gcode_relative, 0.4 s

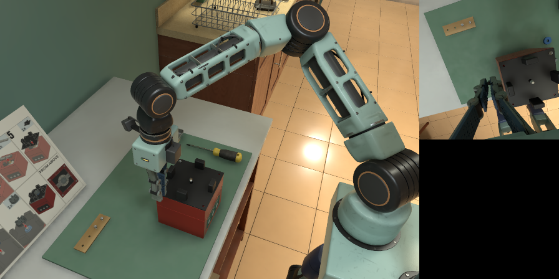R 503 110 201, 2 0 -100, -1 -100 0, 7. Base. Camera 223 575 855, 24 -70 -67, -93 -36 5

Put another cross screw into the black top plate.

G91 G1 X-86.7 Y-40.6 Z2.2 A-0.1 B0.0 C34.2 S0.0
